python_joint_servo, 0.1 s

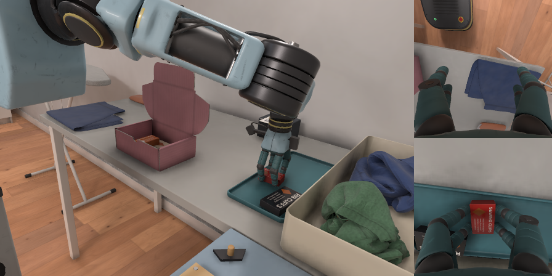R joints 43 67 -61 88 74 -75 21, 455 -412 21, 0 0 -100, 100 -5 0, 35, tips 19 -26 131, 19 26 131, -19 26 131, -19 -26 131. L joints 41 87 -46 130 84 -87 -48, 359 329 166, 1 1 -100, 0 100 1, 112, tips 19 66 131, 19 -67 131, -19 -67 131, -19 66 131. Torso joints 707. Base. Camera -243 -605 404, 80 47 -38, 52 -85 5
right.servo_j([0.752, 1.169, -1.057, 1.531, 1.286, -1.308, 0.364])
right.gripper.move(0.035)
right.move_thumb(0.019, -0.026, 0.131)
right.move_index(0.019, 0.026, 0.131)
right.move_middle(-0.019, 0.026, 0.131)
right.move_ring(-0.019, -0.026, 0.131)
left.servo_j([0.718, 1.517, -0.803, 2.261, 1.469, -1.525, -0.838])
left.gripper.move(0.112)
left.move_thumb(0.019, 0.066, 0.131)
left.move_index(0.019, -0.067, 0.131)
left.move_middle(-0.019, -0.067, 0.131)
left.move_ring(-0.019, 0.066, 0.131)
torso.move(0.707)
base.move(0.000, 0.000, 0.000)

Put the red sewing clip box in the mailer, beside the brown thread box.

right.gripper.move(0.020)
right.move_thumb(0.019, -0.017, 0.129)
right.move_index(0.019, 0.014, 0.128)
right.move_middle(-0.019, 0.013, 0.127)
right.move_ring(-0.019, -0.013, 0.127)
left.move_index(0.019, -0.066, 0.131)
left.move_ring(-0.019, 0.067, 0.131)
